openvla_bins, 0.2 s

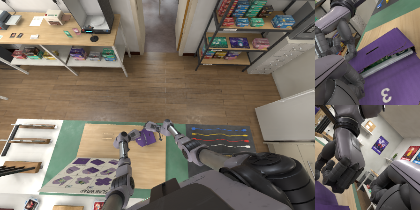R -116 208 957, -57 13 81, -79 -38 -49, 6, tips 15 20 108, 22 42 64, 5 40 64, -11 38 59, -27 36 54. L -176 288 973, 5 29 95, -83 54 -12, 12, tips 15 -16 109, 22 -41 64, 5 -44 75, -11 -40 66, -27 -38 60. Base. Camera 1026, 0 -33 -94

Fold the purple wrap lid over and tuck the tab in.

128 128 128 128 128 128 21 128 128 128 128 128 128 128 128 128 128 128 128 128 128 128 128 126 124 132 134 125 26 128 128 128 128 128 128 128 128 128 128 128 128 128 128 128 128 128 128
